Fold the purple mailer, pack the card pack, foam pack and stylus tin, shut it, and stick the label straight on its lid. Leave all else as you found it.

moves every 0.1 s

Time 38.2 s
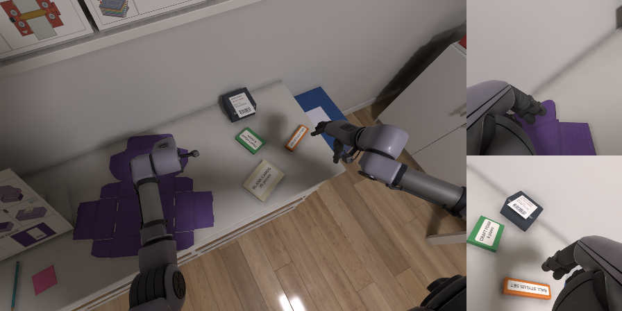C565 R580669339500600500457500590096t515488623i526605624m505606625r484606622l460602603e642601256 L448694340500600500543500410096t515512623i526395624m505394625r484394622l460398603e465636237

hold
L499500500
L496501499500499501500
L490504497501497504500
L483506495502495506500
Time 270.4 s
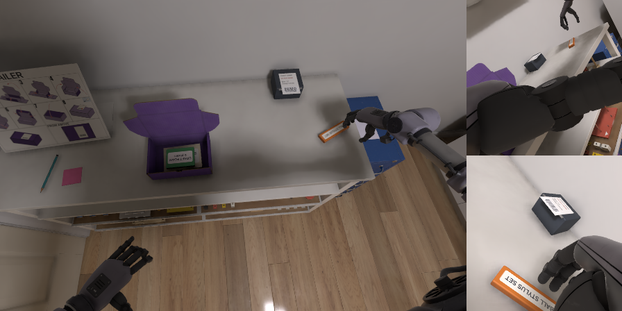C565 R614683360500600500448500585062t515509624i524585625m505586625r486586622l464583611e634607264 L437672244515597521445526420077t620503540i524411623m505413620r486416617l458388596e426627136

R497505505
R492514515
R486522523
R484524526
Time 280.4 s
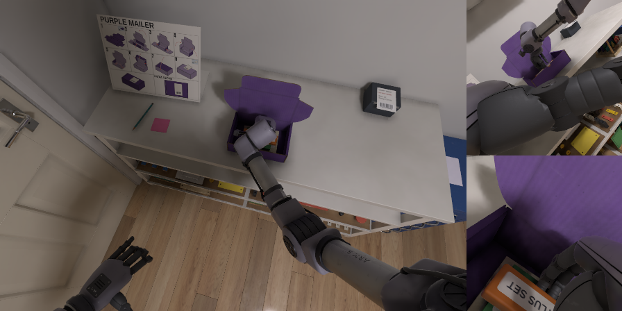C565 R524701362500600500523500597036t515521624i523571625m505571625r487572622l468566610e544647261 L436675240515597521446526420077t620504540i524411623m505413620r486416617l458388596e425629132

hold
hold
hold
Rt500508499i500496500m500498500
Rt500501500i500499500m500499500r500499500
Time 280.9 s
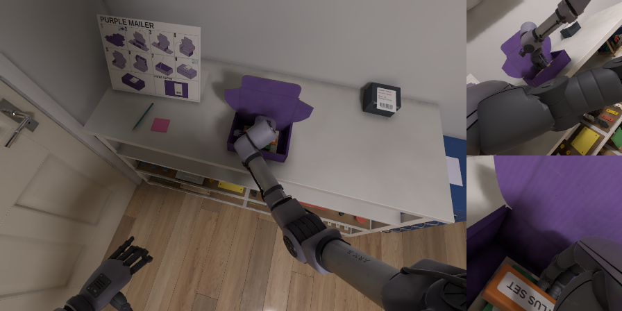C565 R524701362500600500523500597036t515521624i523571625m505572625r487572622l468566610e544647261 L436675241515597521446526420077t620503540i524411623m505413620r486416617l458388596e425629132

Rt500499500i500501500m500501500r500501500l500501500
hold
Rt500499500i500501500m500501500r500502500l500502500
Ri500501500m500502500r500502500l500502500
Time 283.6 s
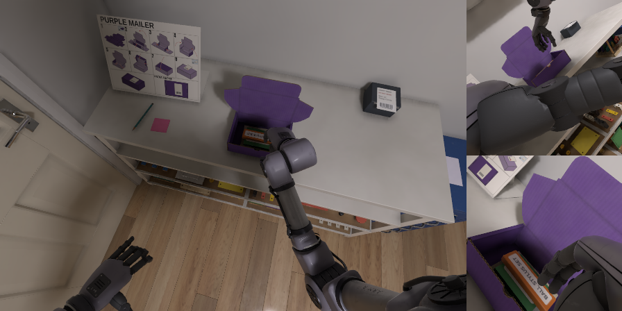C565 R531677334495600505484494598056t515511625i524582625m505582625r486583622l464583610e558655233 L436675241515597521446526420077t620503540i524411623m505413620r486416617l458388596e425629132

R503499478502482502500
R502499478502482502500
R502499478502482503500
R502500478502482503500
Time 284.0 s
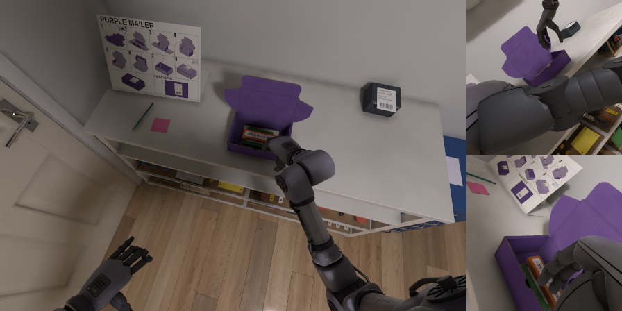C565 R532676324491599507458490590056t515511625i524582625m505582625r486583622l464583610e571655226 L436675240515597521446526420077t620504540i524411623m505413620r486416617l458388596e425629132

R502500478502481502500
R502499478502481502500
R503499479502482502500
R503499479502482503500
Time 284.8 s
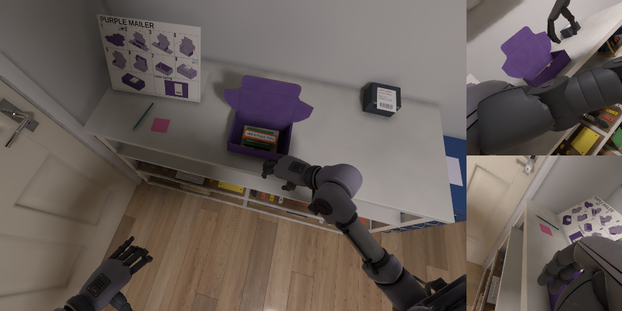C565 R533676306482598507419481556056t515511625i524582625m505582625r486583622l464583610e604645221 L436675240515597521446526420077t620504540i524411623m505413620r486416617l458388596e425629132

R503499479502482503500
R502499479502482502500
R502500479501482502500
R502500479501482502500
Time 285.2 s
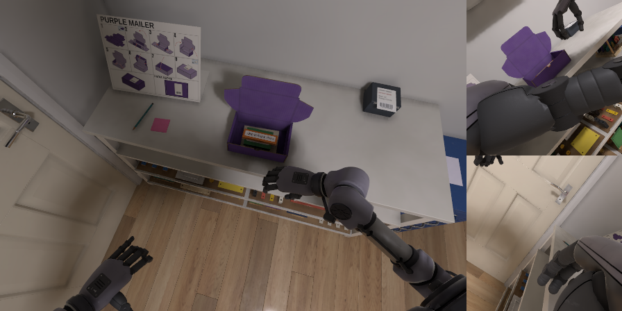C565 R534675295477597505407477527056t515511625i524582625m505582625r486583622l464583610e619636225 L436675240515597521446526420077t620503540i524411623m505413620r486416617l458388596e425629132

R502499481502484502500
R502500484502486502500
R502500491
R501500498499497500500
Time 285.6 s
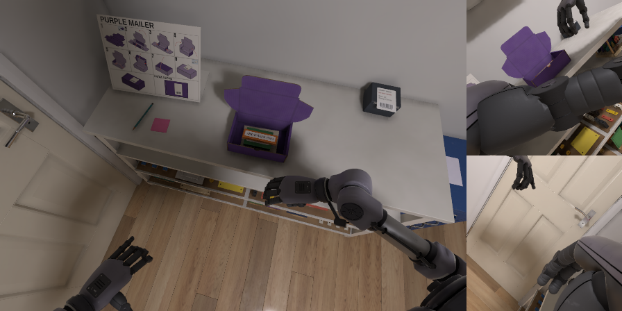C565 R535675288474597503404474508056t515511625i524582625m505582625r486583622l464583610e626629228 L436675241515597521446526420077t620504540i524411623m505413620r486416617l458388596e425629132

hold
R500500500500500500500
hold
R500500500
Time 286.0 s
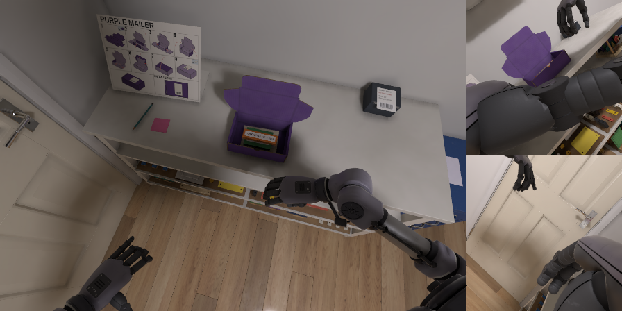C565 R535675288474597502404474507056t515511625i524582625m505582625r486583622l464583610e626629229 L436675240515597521446526420077t620504540i524411623m505413620r486416617l458388596e425629132

Lt496504516i501492502m500489505r499488505l502509507
Lt477511547i501488503r499484505l503513509
Lt449513565i501490502m500486503r499484503l502509506
Lt421508560i500495500m500491500r499493500l500502501
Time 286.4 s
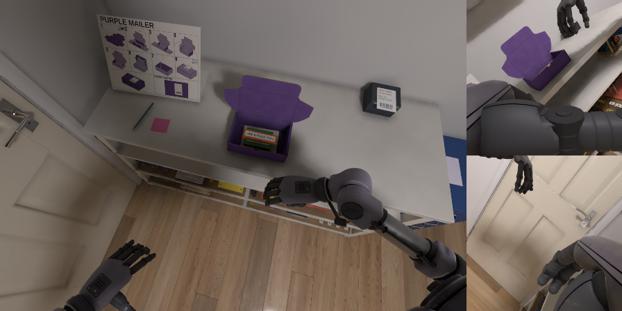C565 R535675288474597502404474507056t515511625i524582625m505582625r486583622l464583610e626629229 L436675241515597521446526420096t597514587i525399626m505401625r484400622l461399604e426629132

Lt424499536i500495498m500493500r500495500
Li500496499r500496500
hold
Lt489498501
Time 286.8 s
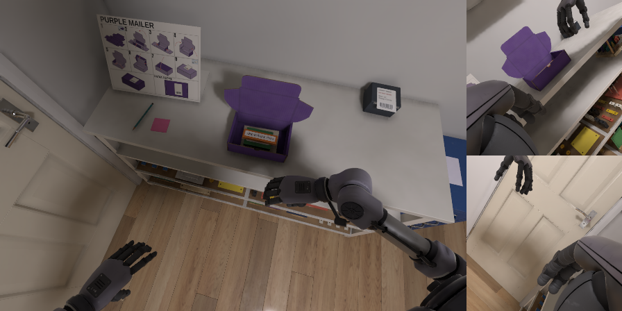C565 R535675288474597502404474507056t515511625i524582625m505582625r486583622l464583610e626629229 L436675241515597521446526420096t522514623i526394624m505394625r484394622l461400604e425629132

hold
hold
Ri500501500
Rt500495500i501507501m500504500r500501500
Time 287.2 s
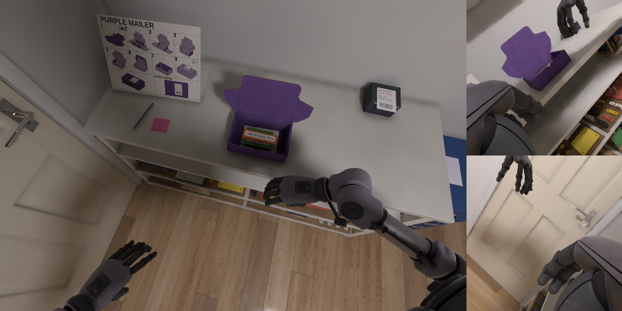C565 R535675288474597502404474507057t515511625i524583626m505582625r486583622l464583610e626629229 L436675241515597521446526420096t516513623i526395624m505394625r484394622l461400604e425629132

Rt500486501i501514501m500512501r499508501l499504499
Rt500480499i502519499m500519500r499515501l498511497
Rt500483498i501513499m500519500r498517500l497515495
Rt500490498i501509498m500512499r499513499l497515495
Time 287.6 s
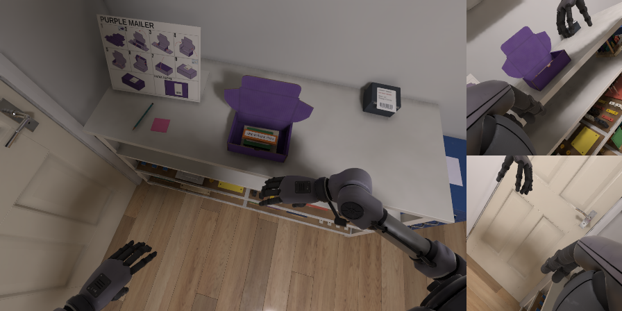C565 R535675288474597502404474507096t515490624i526603625m505603626r485599623l462596606e626629229 L436675241515597521446526420096t515513623i526395624m505394625r484394622l461400604e425629132

Rr499509499
hold
hold
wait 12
B503500495
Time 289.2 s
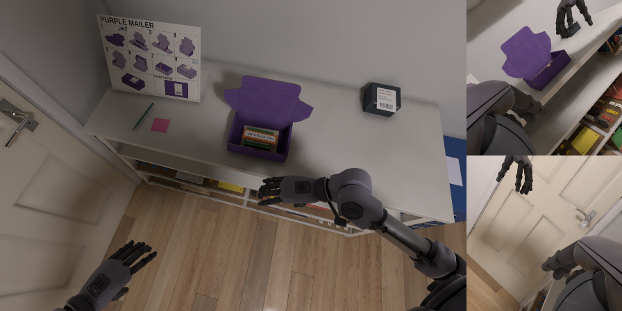C565 R535675288474597502404474507096t515488623i526606624m505606625r484606622l460602603e626629229 L436675241515597521446526420096t515513623i526395624m505394625r484394622l461400604e425629132

B510502485
B519504472
B528505460
B535506450
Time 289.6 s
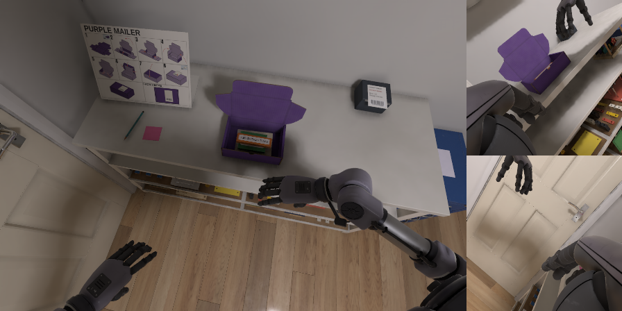C565 R533673290474597502404474508096t515488623i526606624m505606625r484606622l460602603e623627230 L433673244515597521445526421096t515513623i526395624m505394625r484394622l461400604e420627139

B541507440
B545507433
B549508429
B552508424
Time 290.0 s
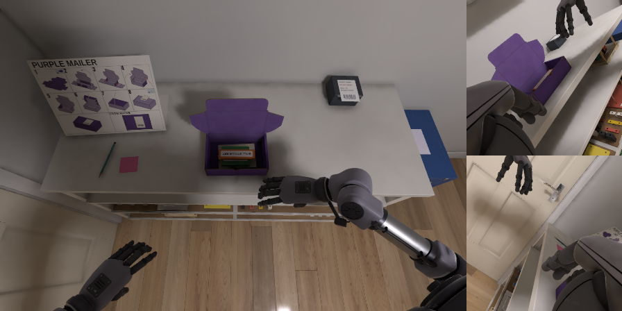C565 R532676294474597503404474511096t515488623i526606624m505606625r484606622l460602603e620630231 L431676251516597521443526422096t515513623i526395624m505394625r484394622l461400604e416630143

B552508424
B551508424
B549507428
B545507435
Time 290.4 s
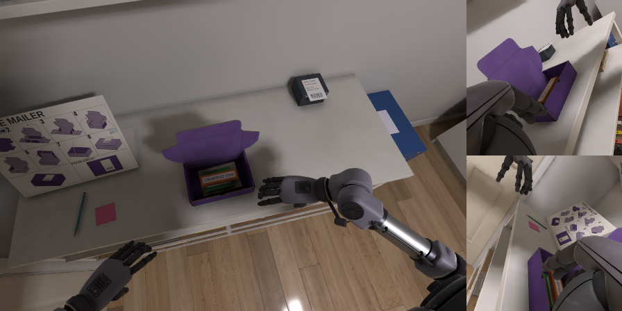C565 R537674292474597502404474509096t515488623i526606624m505606625r484606622l460602603e627628231 L437674246515597521445526421096t515513623i526395624m505394625r484394622l461400604e423628143

B539506443
B533506451
B526505461
B517503474
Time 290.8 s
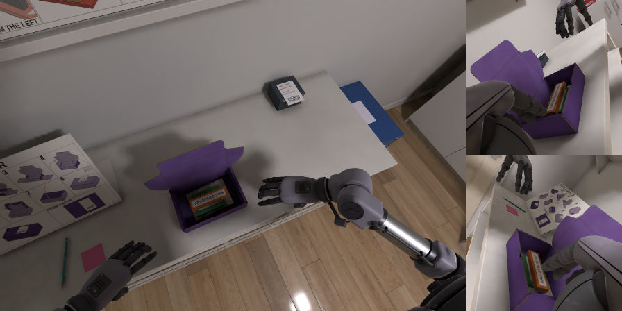C565 R536676294474597503404474509096t515488623i526606624m505606625r484606622l460602603e626631233 L436677249515597521444526421096t515513623i526395624m505394625r484394622l461400604e424631140

B509502485
hold
hold
hold
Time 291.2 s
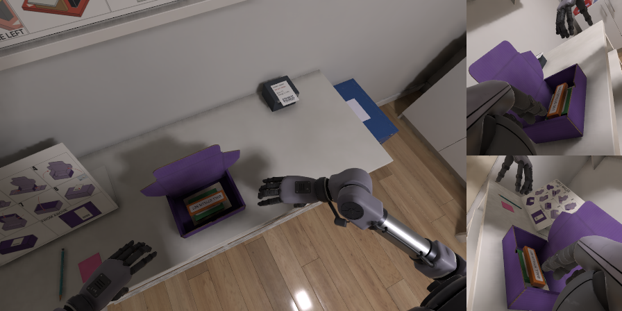C565 R534670286474597502404474508096t515488623i526606624m505606625r484606622l460602603e625624226 L434670240515597521445526420096t515513623i526395624m505394625r484394622l461400604e423624132

hold
hold
hold
hold
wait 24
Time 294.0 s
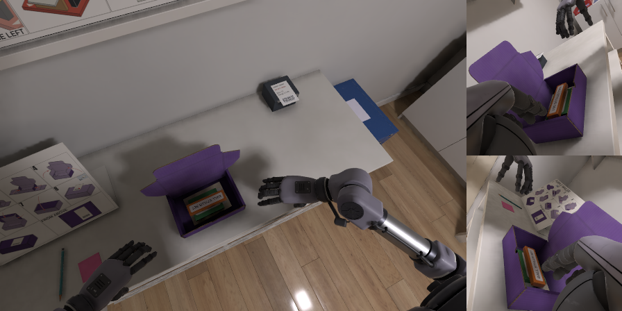C565 R534669287474597502404474508096t515488623i526606624m505606625r484606622l460602603e624624226 L434670240515597521445526420096t515513623i526395624m505394625r484394622l461400604e423624132

R499501501t500503501i500498501
R492503505500496499500t500508501i499494501m500496500r500497500l501498501
R484506510500492499500t500511501i499491501m500493500r501493500l501495503
R477509514500489499500t500512500i499491500m500490500r501491500l502493504
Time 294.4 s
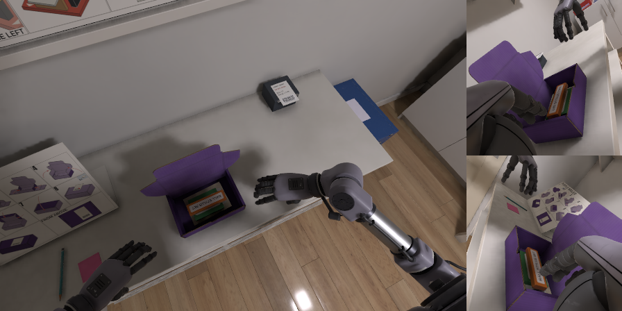C565 R529672289475597500403475500086t515498624i525596627m505601625r484601622l461599605e616631227 L434670240515597521445526420096t515513623i526395624m505394625r484394622l461400604e423624132

R473510517500487499500t500511500i499493499m500490500r501490500l501494503
R472510517500487499500t500511500i499493499m500489500r501490500l501494503
R472510517500486498500i499492500m500489500r501489500l502493503
R472510517500486498500t500508500i499491500m500489500r501489500l502491502
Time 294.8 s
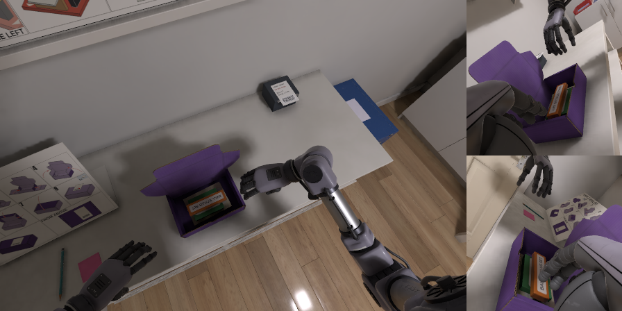C565 R519676296477597496404476483064t515509624i524588626m505588625r485589622l463591608e589646234 L434670240515597521445526420096t515513623i526395624m505394625r484394622l461400604e423624132

R472510517501487498500t500502500i500501500m500494500r501494500l502492501
R474511516501487498500t500510500i500497500m500500499r500496500l501494500
R476512515500488498500t500499500i500499500m500499500r500499500l500500499
R482515511500491499500t500501500i500496500m500496500r500496500l500498500
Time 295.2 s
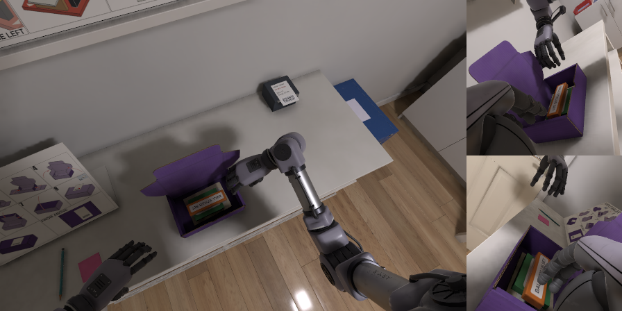C565 R506681303480598492410479462054t515515624i524583626m505583625r486582622l464583609e566649244 L434670240515597521445526420096t515513623i526395624m505394625r484394622l461400604e423624132

R489517506500495500500i500496500l501497500
R496518501t500506500i500497500m500499500
R499517500t501519497i499491499m500497499
R501516500t500499500i500498500m500499500
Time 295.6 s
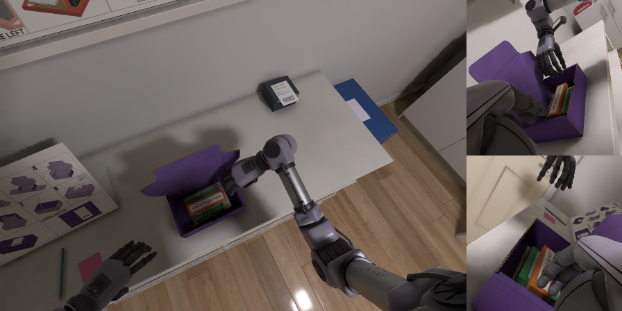C565 R504689304481598491411479460038t515525623i523576625m505579625r486579622l465580609e561648246 L434670240515597521445526420096t515513623i526395624m505394625r484394622l461400604e423624132

R501515501
R503510501
R504504502t500496500
hold
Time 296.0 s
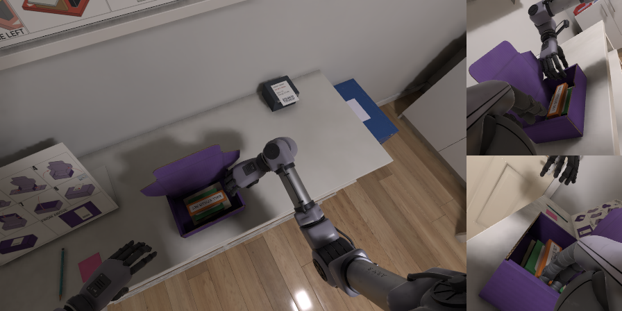C565 R506693305481598491411479460049t515515624i523578626m505579625r486579622l465580609e561648246 L434670240515597521445526420096t515513623i526395624m505394625r484394622l461400604e423624132

R501500501
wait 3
B499499500
B499498500
B500496500
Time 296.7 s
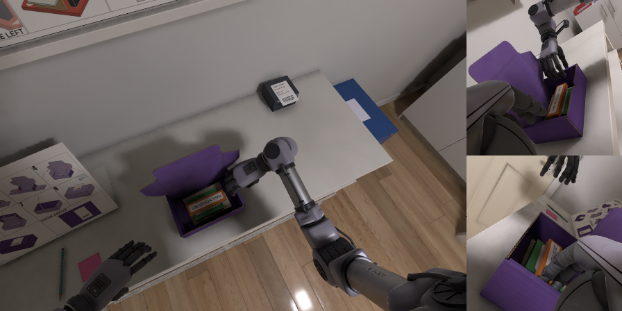C565 R506693305481598491411479460049t515515624i523578626m505579625r486579622l465580609e562648246 L434670240515597521445526420096t515513623i526395624m505394625r484394622l461400604e423624132

B500494500
B499493500
B499492500
Rr500500499 B499491500
